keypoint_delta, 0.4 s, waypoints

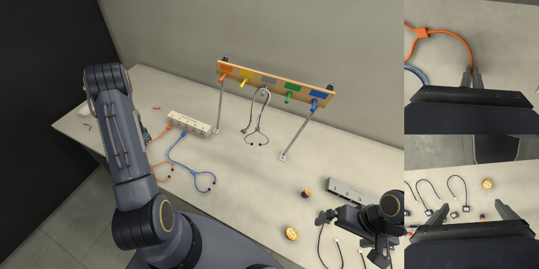R 404 584 93, 0 100 0, -89 0 46, 110. L -299 757 509, 0 100 0, -88 0 48, 5. Base. Camera 769, 0 79 61, 100 0 0

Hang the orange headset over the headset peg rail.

R500500500500500500500500500 L522346504502502501517500520 B500500500
